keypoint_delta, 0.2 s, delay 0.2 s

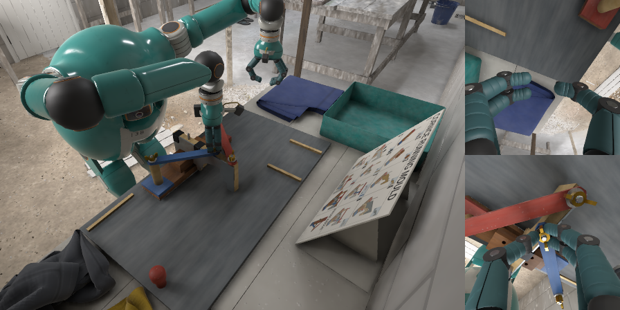R -61 538 632, 0 100 -3, 5 -3 -100, 6, tips 0 -12 145, 12 10 146, -12 13 146. L 105 483 889, -1 100 -1, -96 -1 28, 28, tips 0 24 129, 12 -22 131, -12 -22 131. Base. Camera 686, -1 67 74, 100 2 0

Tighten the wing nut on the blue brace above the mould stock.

R504500498511500488479500514t500521489i500484492m500480491 L500500500495500501504500499t500500500i500500500m500500500 B500500500
